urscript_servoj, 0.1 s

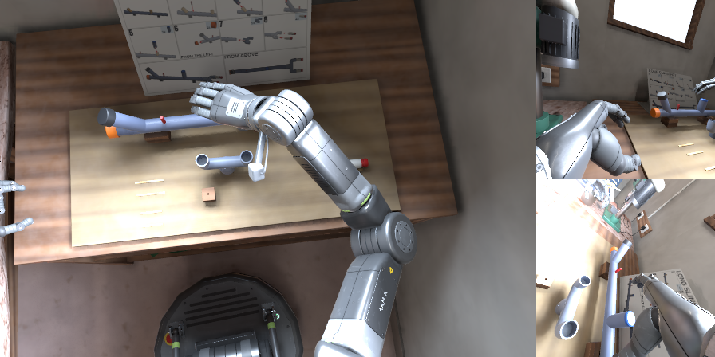R joints 58 36 -36 95 66 -77 -27, 563 -172 166, 23 -6 -97, 48 87 6, 96, tips 15 -36 107, 21 128 108, 4 130 109, -13 130 105, -30 122 87. L joints 4 65 -11 99 133 -29 -24, 480 308 110, 21 -79 -57, -94 -1 -33, 57, tips 15 -11 124, 24 -83 126, 7 -83 125, -10 -40 66, -21 -39 59. Torso joints 278. Base. Camera 247 -180 1019, 20 -5 -98, -19 -98 1
servoj([1.0048, 0.6361, -0.6351, 1.6580, 1.1559, -1.3485, -0.4760]) # right
rq_move(0) # right
set_thumb([0.015, -0.036, 0.107]) # right
set_index([0.021, 0.128, 0.108]) # right
set_middle([0.004, 0.130, 0.109]) # right
set_ring([-0.013, 0.130, 0.105]) # right
set_little([-0.030, 0.122, 0.087]) # right
servoj([0.0676, 1.1359, -0.1992, 1.7229, 2.3198, -0.5015, -0.4125]) # left
rq_move(103) # left
set_thumb([0.015, -0.011, 0.124]) # left
set_index([0.024, -0.083, 0.126]) # left
set_middle([0.007, -0.083, 0.125]) # left
set_ring([-0.010, -0.040, 0.066]) # left
set_little([-0.021, -0.039, 0.059]) # left
set_torso([0.278])
set_base([0.000, 0.000, 0.0000])

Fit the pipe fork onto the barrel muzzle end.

servoj([0.9588, 0.6532, -0.6493, 1.7191, 1.2213, -1.3476, -0.6017]) # right
set_little([-0.031, 0.124, 0.084]) # right
rq_move(102) # left
set_little([-0.021, -0.040, 0.059]) # left
set_base([0.000, 0.000, 0.0002])
